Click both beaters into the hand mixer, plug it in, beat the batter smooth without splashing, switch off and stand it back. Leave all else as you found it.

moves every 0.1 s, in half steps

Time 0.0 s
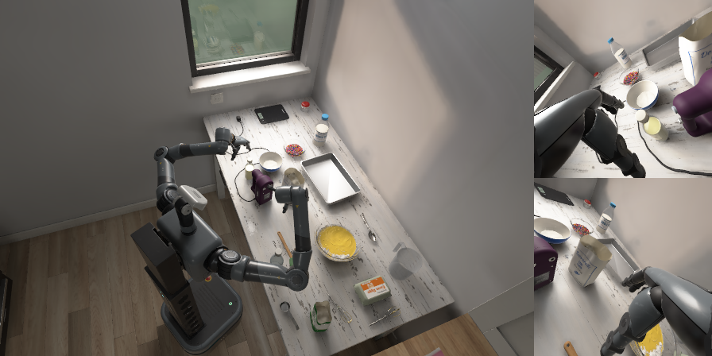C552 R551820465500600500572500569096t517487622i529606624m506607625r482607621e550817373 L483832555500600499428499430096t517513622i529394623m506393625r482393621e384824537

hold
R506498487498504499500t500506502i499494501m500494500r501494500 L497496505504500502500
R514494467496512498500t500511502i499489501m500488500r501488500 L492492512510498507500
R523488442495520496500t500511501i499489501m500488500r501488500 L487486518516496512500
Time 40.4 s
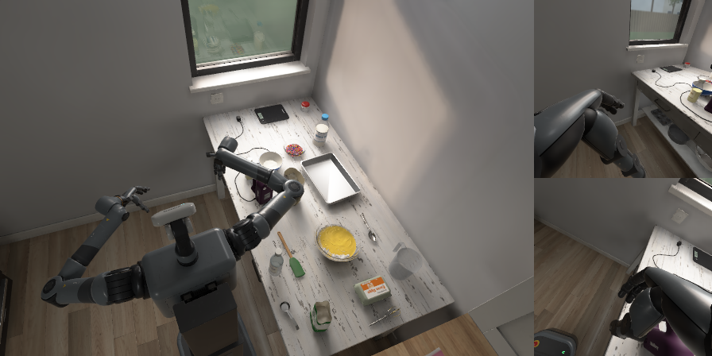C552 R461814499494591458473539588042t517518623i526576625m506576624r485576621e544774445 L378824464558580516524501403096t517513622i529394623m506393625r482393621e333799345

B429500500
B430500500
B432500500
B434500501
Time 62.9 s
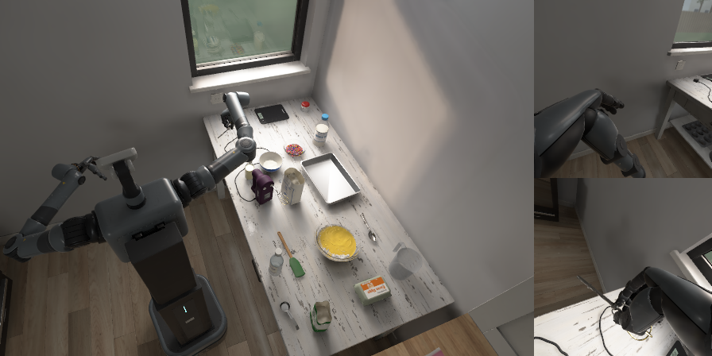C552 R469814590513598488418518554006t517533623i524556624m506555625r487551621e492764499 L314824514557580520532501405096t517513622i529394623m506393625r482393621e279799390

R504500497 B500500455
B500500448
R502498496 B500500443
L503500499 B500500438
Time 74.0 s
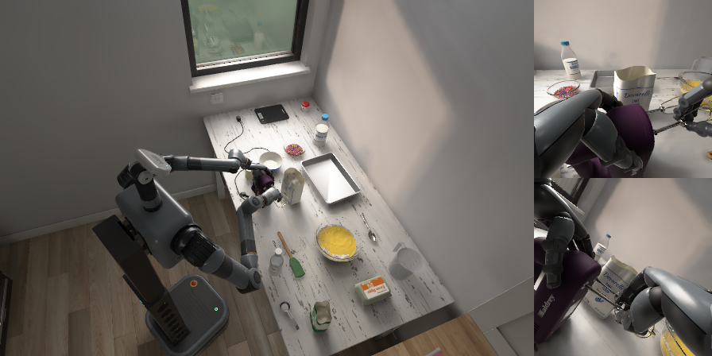C552 R530846491529590531569458559001t513535622i524556624m506547621r487551622e500825372 L518848517534579450417500444081t517502624i528405625m506404625r484410621e391810513

R484502521t511539479i498473485m500484488
R483498518t511538480i497471484m500487491 L508504493
R482498520
R484500524t509541476i498473486m500494498r500494497 L509504491
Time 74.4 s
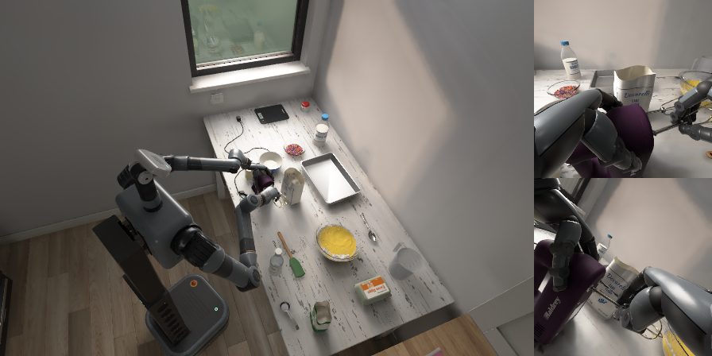C552 R528846493529591531569458558000t518536622i524552623m506542617r488545619e499825374 L518847517533580450417500444081t515503624i528406625m506404625r484410621e392810513

Rt505542475i498478488m500494499
Rt506542475i498478488
hold
R490496513 Lt508447493
hold
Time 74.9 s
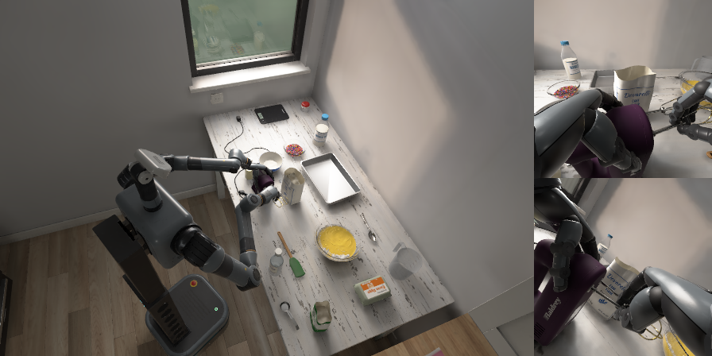C552 R528846494529591531569458559000t518536622i524552623m506542618r488545619e499825375 L518847517533580450417500444081t515503624i528406625m506404625r484410621e392810514

hold
R488504512
R487508514 Lt509447493r500508500
R488506516
R490502517
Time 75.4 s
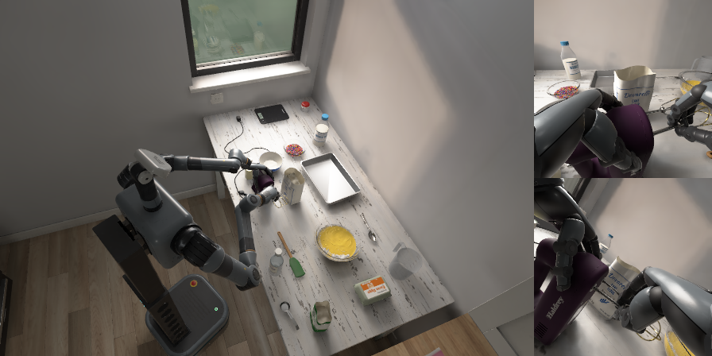C552 R528848494529591531569458559000t518536622i524552623m506542618r488545619e498826376 L518848517534580450417500444081t515503624i528405625m506404625r484410621e392810513

R486502516i498477487m500494498r500498499
R483502512
R485502513
R488500516
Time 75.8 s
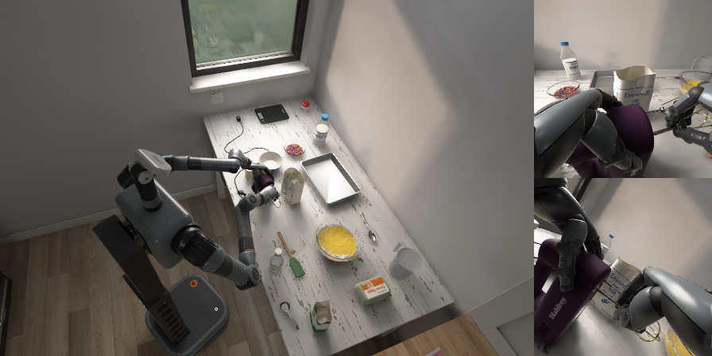C552 R527848495529591531569458558000t518536622i524552623m506542618r488545619e498826376 L518848517534580450417500445081t516503624i528406625m506404625r484410621e391810514

Ri498478487m500495499
Lt510447493r500508500
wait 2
R494500508 L505504494
R501500503 L504504497
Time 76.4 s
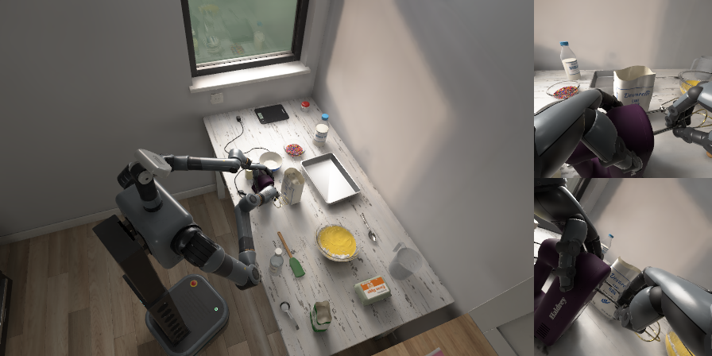C552 R527848495529591531569458558000t518536622i524551623m506542618r488545619e498826376 L518848518533580450417500445081t516503624i528405625m506404625r484410621e391809514

R505502498 L504504497
R510502494 Lt509447493m499518499r500507500
Lt507447493m499517499r499505500
R504502495 Lm499517499r499503500
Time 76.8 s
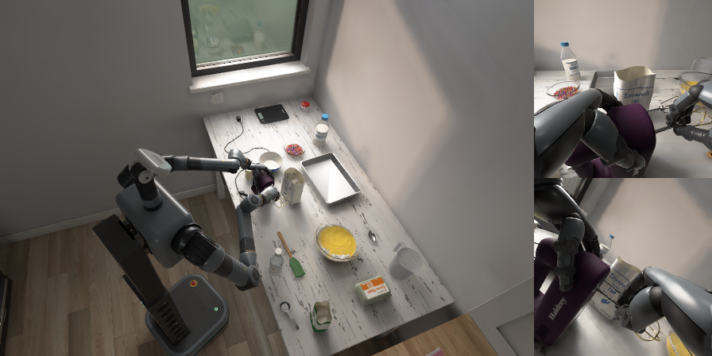C552 R528848495528590532569458559000t518536622i524552623m506542619r488545619e498826375 L518848518534579450417501445081t521503624i528405625m506405625r484411621e391810513

Lt504447493m499517499r499502500
R504500497
R504500497t503533484i499483491m500496499r500498499 L503502499m499517499r499503500
Rt501512496i500494497m500499499r500499500
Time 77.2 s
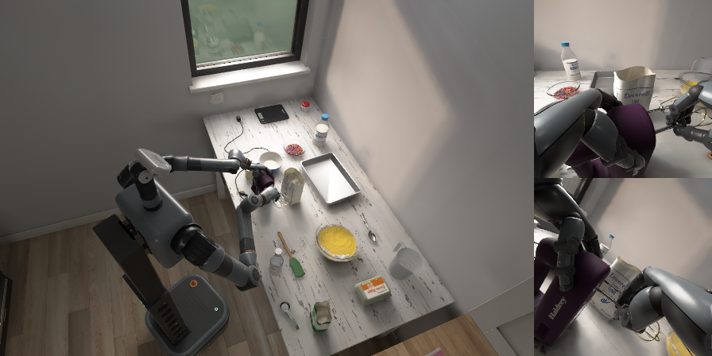C552 R528848495528591532569458559000t518536623i524552623m506542619r488545619e499826375 L518848517535579450417501444081t520503624i528405625m506405625r484410621e391810513

Rt500499500i500501500m500501500r500501500 Lt503447493r500504500
Rt500499500i500501500
Rt499498500i500501500m500502501r500502500
Rt499498499i500501499m500503500r500503500
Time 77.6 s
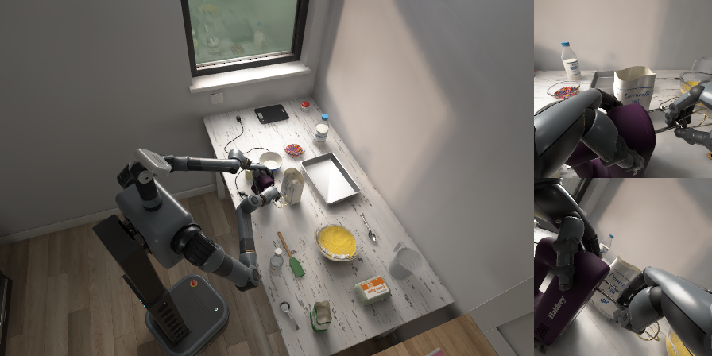C552 R529848494528590532569458559000t519533623i524556624m506543619r487547619e498826375 L518848517535579450417501444081t520503624i528405625m506405625r484410621e391810513

R500500500t499495500i500504500m500510502r499508501 L500504500
Rt498489500i501512500m500520503r499514501 Lt502448493r500503501
Rt498484501i502520500m500534505r498518501
Ri502519499m500533504r498522501 Lr500505500
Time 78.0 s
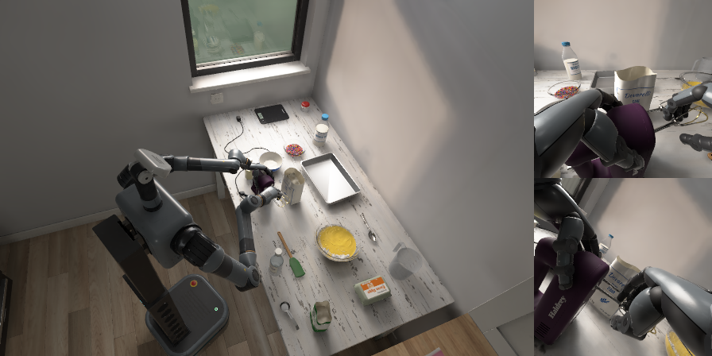C552 R528848494529590532569458559022t518524623i525567624m506558620r486560620e498826375 L518848518535579450417501444081t519502624i528405625m506404625r484410621e391810513

R504502502t499494500i501510500m500532503 Lr500508500
Rt500499500i500502500m500529502r499510501 Lt500449493i497534498m500519498r500508500
Ri500498501m500525502
Rm500524503 Lt496450493i497536499r500506500
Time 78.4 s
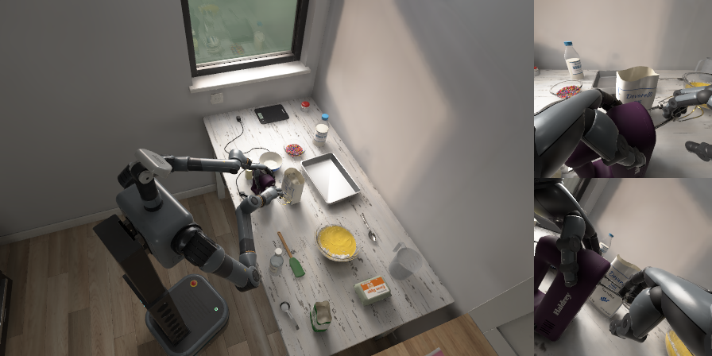C552 R528849494528591531569458559042t517518623i526579625m506575620r485576621e498826374 L518848518536579451419500442081t523500624i528402624m506403624r484410621e392810513

Rm500523504
Ri500496500 Lt495451493i497536499r500507500
R503494504i499495500m500521504
R498474499i499494500m500522504e512492497 Lt493451493i497536499r501508500
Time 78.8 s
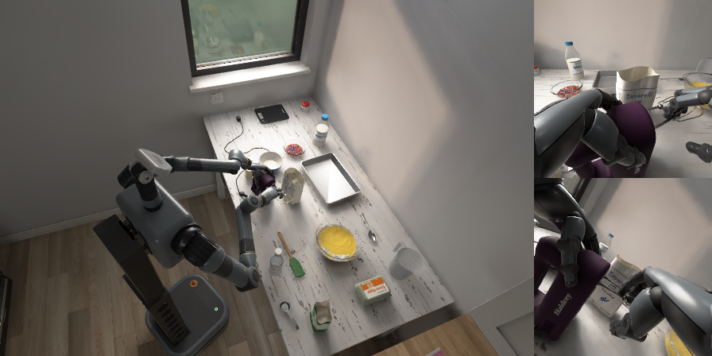C552 R528848493528591531569458559044t517518623i527580625m506576622r485577621e498826374 L519848518536579451419500441081t522500624i528402625m506403624r484410621e392810513

R494448490i499493499m500522504 Lt496463497i498528500m500515499r501506500
R498422475497498496500i499492499m500521504 Lt498487501i500509501m500505500r500502500
R512408461493498497500 Lt501500500i500499500m500499500r500499500
R531422448486500496500i500501500m500488500 L499502497t504500500i500497500m500498500r500499500
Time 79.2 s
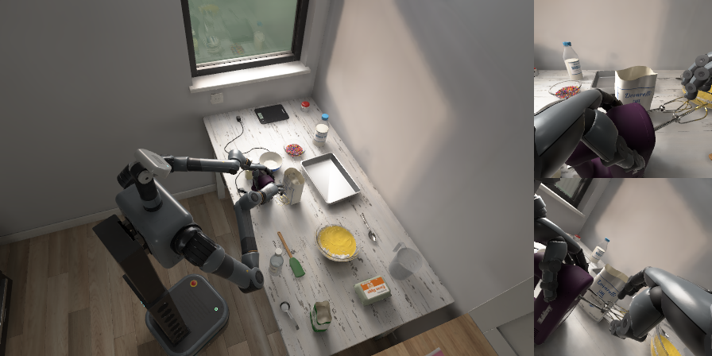C552 R528834488529591529568459560051t517518623i526572624m506597627r485576621e502823372 L518848518535579451418501443084t520503624i528402624m506403624r483409621e391811513

R555438440481500493500i500503500m500480498e541458469 Li500497500m500498500r500498500
R572454437478500494500m500481498e542450462 Lt501501501i500498500m500498500r500498500
R579464435477500493500e536450462 Lt500505500i500495499m500495500r499493500
R581468436477500493500e530452463 Lt497509498i501494499m500492500r499489500
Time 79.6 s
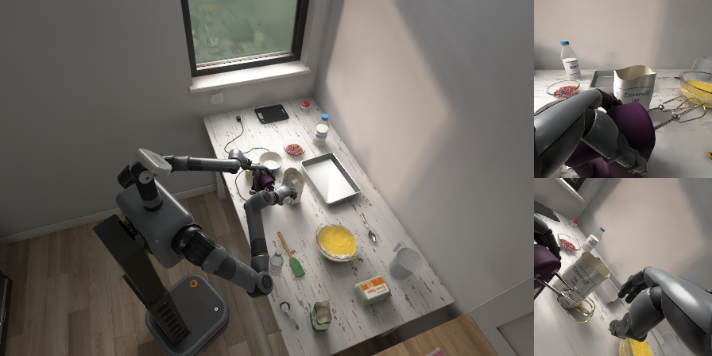C552 R545822473534593513566466567042t517518623i526575624m506577625r485576621e510813364 L518848517534579450417500444095t522508624i529397624m506398624r483404621e391810513

R580470438477500493500e528450464 L499496502t495508497
R582470439476500491500 L491482514t495506497r499493500
R582470439476500491500 L484460525t497502499r500495500
R574472442478500494500 L478434532t499499500e480466528
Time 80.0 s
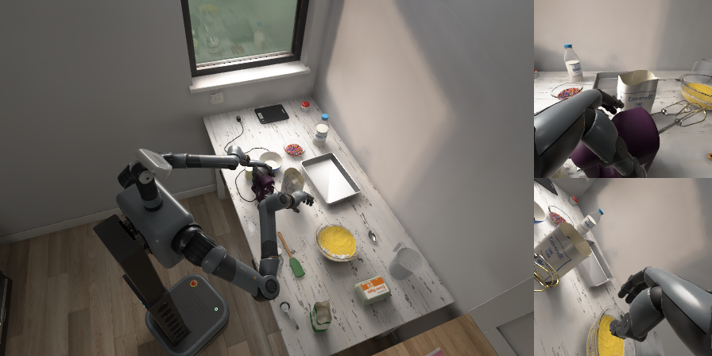C552 R563816458539592497564475572041t517518623i526575624m506576625r485576621e516802356 L516842521534579449417500444096t517515621i529393623m506393624r482394621e390808515

R564474448480500495500 L478418534
R550480459485500495500 L480412528t500499501
R538486471489502495500 L483420518501500498500
R520494485 L483438508504498497500
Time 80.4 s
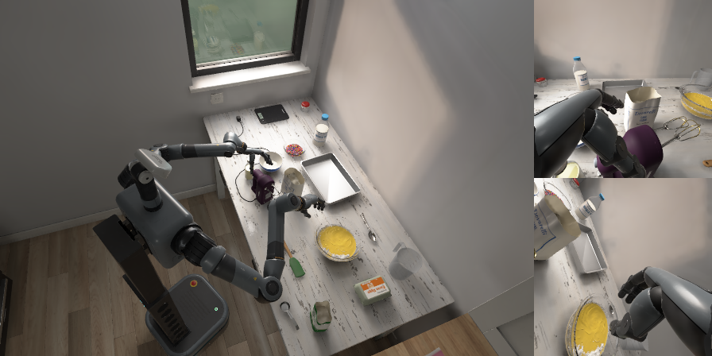C552 R573812450542590488564480574041t517518623i526575624m506576625r485576621e518796353 L511825526535579450417502444096t517513622i529393623m506393624r482393621e386801520

L481458502505498498500
L488476501
L496492500
R500500500
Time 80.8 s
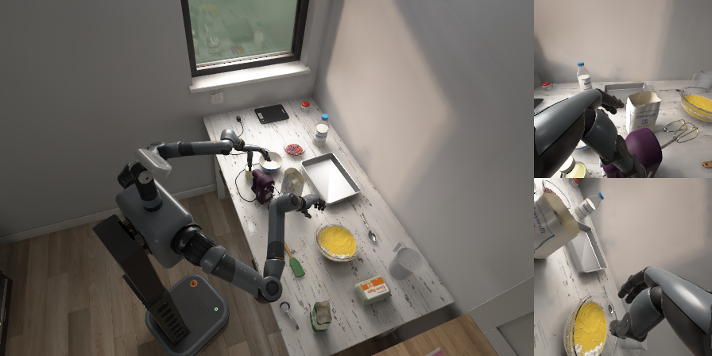C552 R573812450542590487564480574041t517518623i526575624m506576625r485576621e518796352 L509820526536580452418503443096t517513622i529393623m506393624r482393621e383799522

hold
L500502500
hold
R496498498
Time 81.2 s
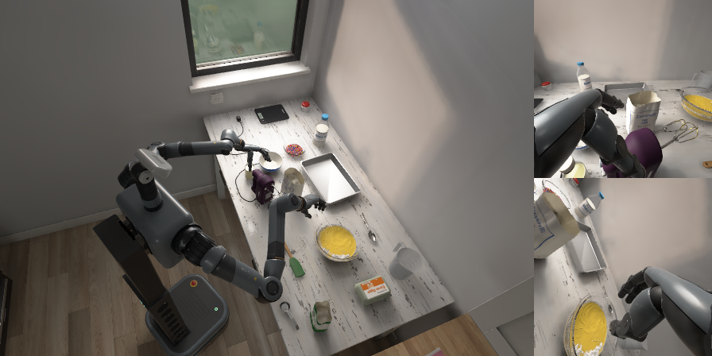C552 R573812450542590487564480574041t517518623i526575624m506576625r485576621e518795352 L509821526536580452418503443096t517513622i529393623m506393624r482393621e383799522

hold
hold
hold
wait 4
R491502514506500505500t500497500i500503500m500503499r500503500 L506524496
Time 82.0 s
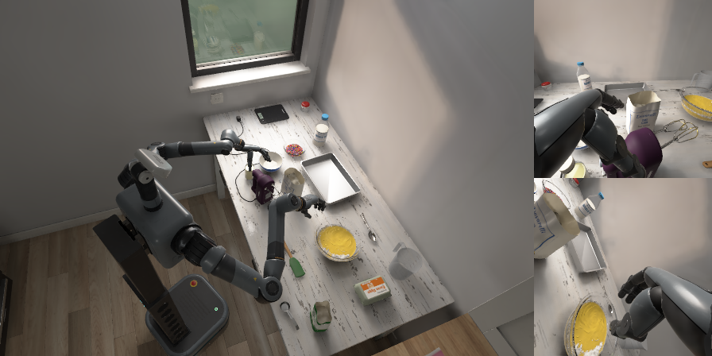C552 R573812450542590488564480574041t517518623i526575624m506576625r485576621e518795352 L510821526536580452418503443096t517513622i529393623m506393624r482393621e383799522

R483504527513502510500 L512550493497498501500
R476506542517502515500 L519570489496496503500
R471508553522502519500m500501500 L521576488
R468510558526504521500 L518568484497498501500
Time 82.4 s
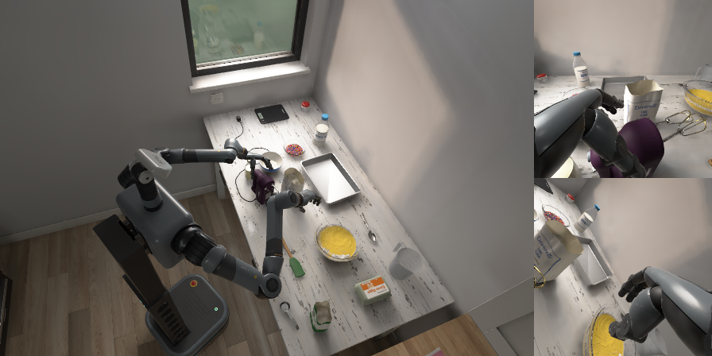C552 R567814460530595501568478570047t517515623i526578624m506579624r485579621e517800357 L514836524535580451419501442096t517513622i529393623m506393624r482393621e386804518

R467510557526504521500 L515552483
R464510558528504520500e492528532 L514542480500498500500
R466510559528504520500 L515536478t500491502i500503501m500503500r500503500
R465514561526504521500 L515532478t500485502i499508502m500509501r501509500
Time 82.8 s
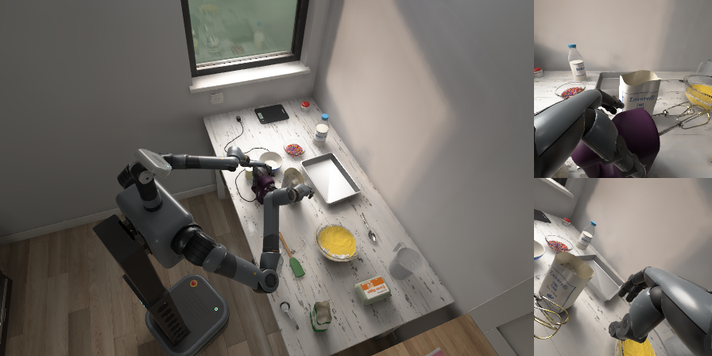C552 R559816474516597519574475563047t517515623i526578624m506579624r485579621e516807365 L517845520536580451419500441096t517509623i529395624m506394624r482395621e390809515

R460520567526504521500 L513530482t500483501i499511501m500513500r501512500
R456530570521504516500 L507520490t500493500i499512500m500512500r501512500
R453536571515502511500 L503506499t500502500i499508500m500511500r501512500e502496501
R456540565508500506500 Lt500479501i500508502m500504500r500502500
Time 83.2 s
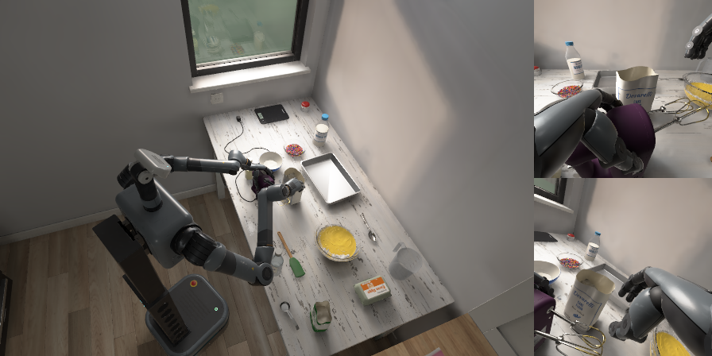C552 R548823490505595532578476558047t517515623i526578624m506579624r485579621e511814375 L518848518536580451419501441085t517506623i528404624m506404625r484410621e391810513

R463538555505500503500 Lt502457497i499518503m500508500
R471532539 Lt503440490i498527502m500512500
R478522527 Li498529501m500515500
R491514515 Li498532500m500518499r500501500
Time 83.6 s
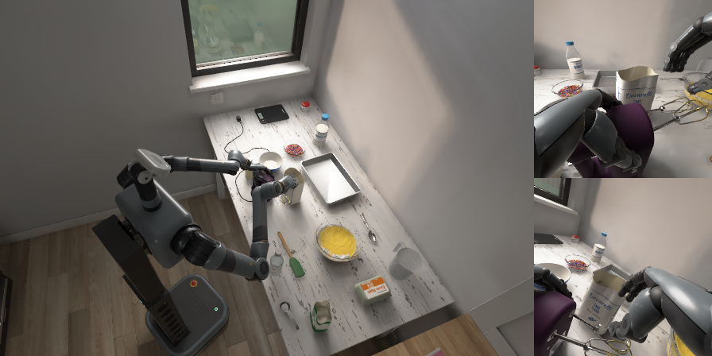C552 R542829497505594534578476557047t517515623i526578624m506579624r485579621e508818382 L518848517536580451419500441081t516499624i528402625m506401625r483406621e391810513

Lt504447489r501508500
hold
Lr500508500
R502500501 Lt505446489r500505500
Lr500503500
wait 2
R504502502
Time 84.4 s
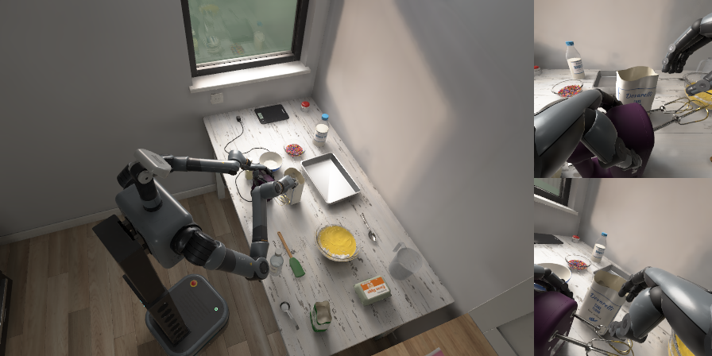C552 R542829498505594534578476557047t517515623i526578624m506579624r485579621e507818382 L518848518536580451419500441081t517500623i528402625m506402624r483408621e391810513

R505502503
hold
hold
R502502501
hold
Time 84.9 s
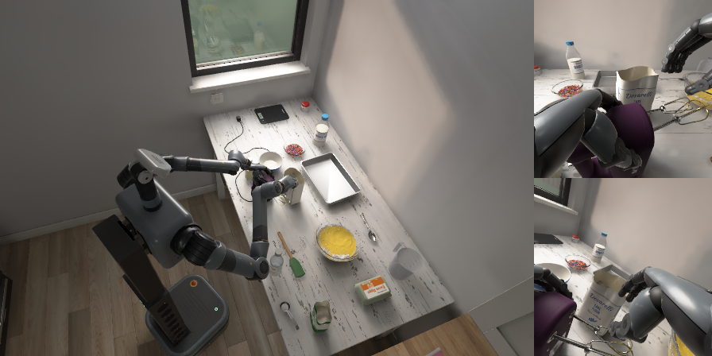C552 R543829498505594534578476557047t517515623i526578624m506579624r485579621e508818382 L518848518536580451419500441081t517500623i528402625m506402624r483408621e391810513

R498508510
R487516527
R482522538
R483526536
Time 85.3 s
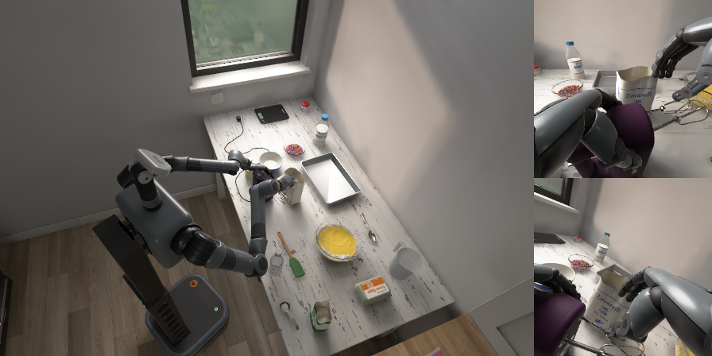C552 R540833504505594533578476557047t517515623i526578624m506579624r485579621e506819386 L518848518536580451419500441081t517500623i528402625m506402624r483408621e391810513

R487528527
R491532515
R497530507500502500500e496506500
R496528503
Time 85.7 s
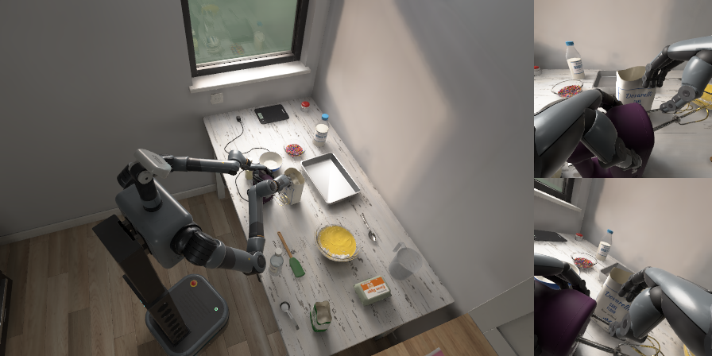C552 R538839507505594533579476557047t517515623i526578624m506579624r485579621e504820389 L518848517536580451419500441081t517500623i528402625m506402624r483408621e391810513

R497520501
R495512497
R495506496
R494504495
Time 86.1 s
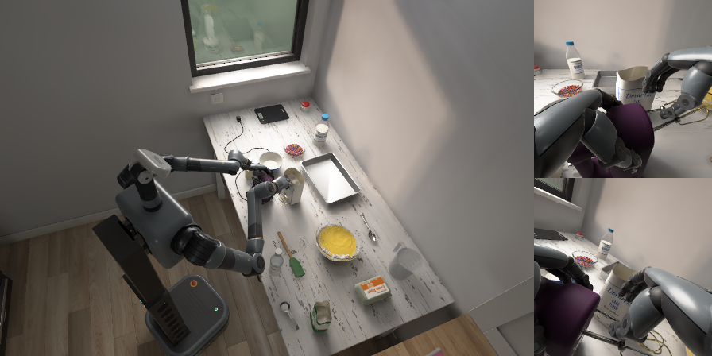C552 R536841506505594533579476557047t517515623i526578624m506579624r485579621e503821388 L518848518536580451419500441081t517500623i528402625m506402624r483408621e391810513

R494506495
R494506495
R497504496
hold
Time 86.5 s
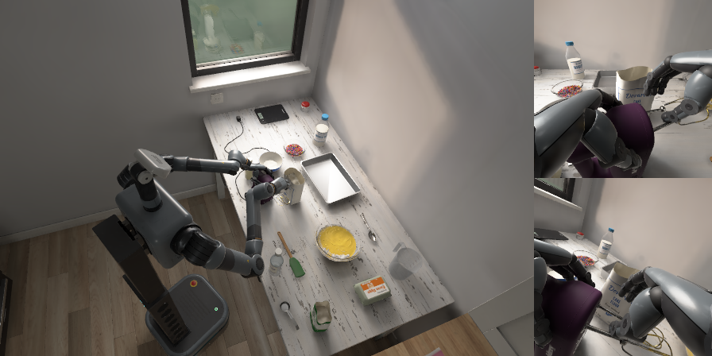C552 R535842505505594533579475557046t517516623i526578624m506579624r485579621e503822387 L518848517536580451419500441081t516500623i528403625m506402624r483408621e391810513

R504500502t500498500 Lt506446489r500505501
R506496505
R510494507t500497500
R512492508t500499500 Lr500507500
